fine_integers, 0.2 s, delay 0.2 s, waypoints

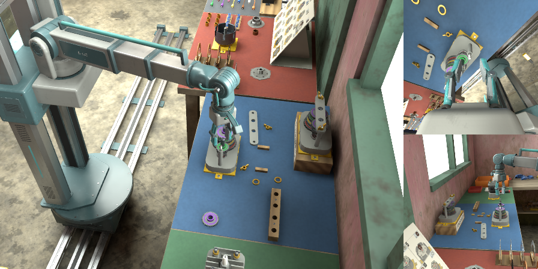R 693 -261 174, 0 0 -100, -79 -61 0, 39. Camera 788 -1183 1134, -12 69 -72, 99 17 0
69329,-26130,17355,-28209,13796,98,3934

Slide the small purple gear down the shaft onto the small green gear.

69274,-37235,13605,-28153,13917,-35,3936
